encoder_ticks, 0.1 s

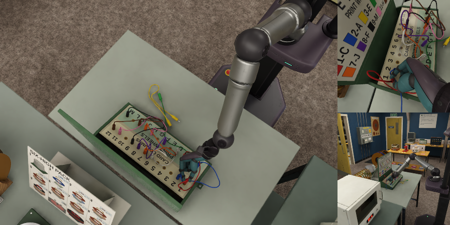R joints 7 63 19 81 69 -29 29, 758 22 943, 76 37 -54, 11 -88 -46, 0, tips 2 39 122, 18 53 125, 7 45 63, -10 43 56, -22 42 50. Torso joints 789. Base. Camera 913 64 2192, -25 -20 -95, -60 80 -1
2128,2765,2264,2972,2838,1722,2377,0,2,39,122,18,53,125,7,45,63,-10,43,56,-22,42,50,789,0,0,2048

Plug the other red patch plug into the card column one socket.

2128,2770,2263,2967,2836,1722,2378,0,16,56,118,19,39,119,7,45,63,-10,43,56,-21,41,51,789,0,0,2048
